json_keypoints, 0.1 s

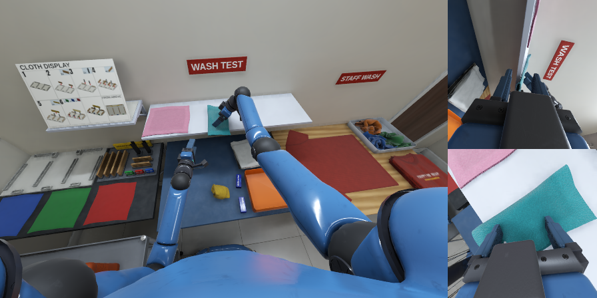R 778 -46 1185, 25 52 -82, 90 -43 1, 92. L 609 100 1169, 98 -17 -13, 13 -2 99, 44. Base. Head -6 52. Camera 104 -8 1761, 61 -7 -79, -11 -99 0
{"right": {"points": [748.3, -107.7, 1282.9, 727.6, -21.8, 1184.2, 828.8, -69.7, 1184.8]}, "left": {"points": [491.4, 120.3, 1185.1, 612.7, 98.9, 1200.6, 604.3, 100.3, 1137.7]}, "base": [0.0, 0.0, 0.000], "head": [-0.106, 0.906]}

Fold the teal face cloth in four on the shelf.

{"right": {"points": [748.9, -107.4, 1279.7, 727.5, -21.9, 1180.8, 828.9, -69.5, 1181.2]}, "left": {"points": [504.2, 89.1, 1178.9, 625.8, 68.7, 1199.6, 617.5, 70.2, 1129.6]}, "base": [0.0, 0.1, 0.000], "head": [-0.105, 0.908]}
